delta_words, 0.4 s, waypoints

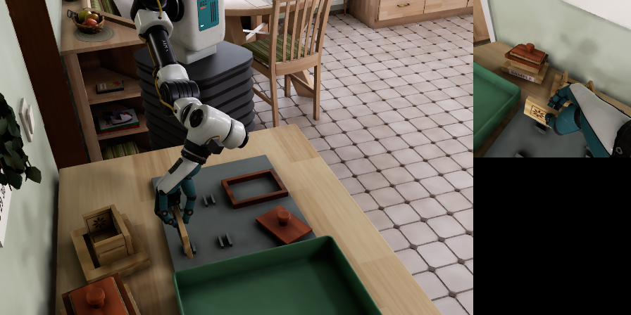R -163 737 854, 11 95 -30, -94 0 -35, 8, tips 17 40 122, 23 64 123, 4 64 123, -10 40 66, -21 39 59. Base. Camera 1679, -3 56 83, 100 5 0

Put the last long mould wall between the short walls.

R left 129 up 73 near 11 tipaway 6 ccw 7 tipleft 4 close 8t500509496i500495499m500495498r500500500l500500501 B500500500
